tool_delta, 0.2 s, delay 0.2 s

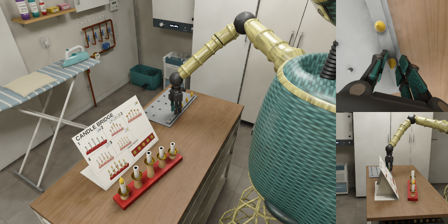R 45 895 1223, 1 100 1, 45 0 -89, 30. Base. Camera 947, -1 60 80, 100 1 0

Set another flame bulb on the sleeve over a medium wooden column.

R500500506500499500500 B500500500
